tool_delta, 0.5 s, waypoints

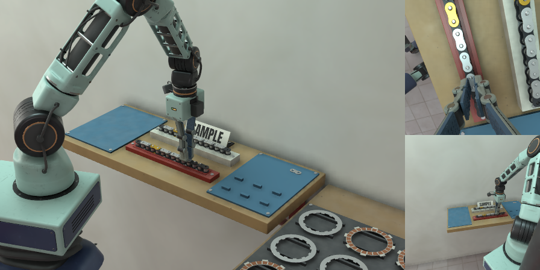R -47 913 1632, 1 100 1, 61 -1 79, 9. Base. Camera 1846, 0 47 89, 100 0 0

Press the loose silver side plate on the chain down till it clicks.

R500500519501500500497 B500500500
